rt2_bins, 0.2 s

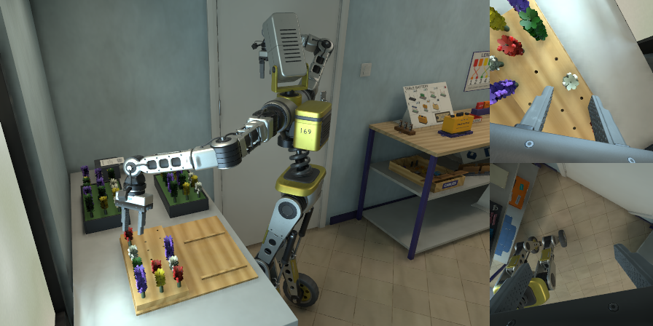R 297 -358 475, 0 0 -100, 0 -100 0, 110. L 300 688 157, -2 26 -97, 100 10 0, 48. Base. Camera -467 1410 839, 41 -81 -41, -89 -45 0

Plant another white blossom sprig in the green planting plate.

0 128 128 128 128 128 128 0 127 132 113 128 128 128 143 128 128 128
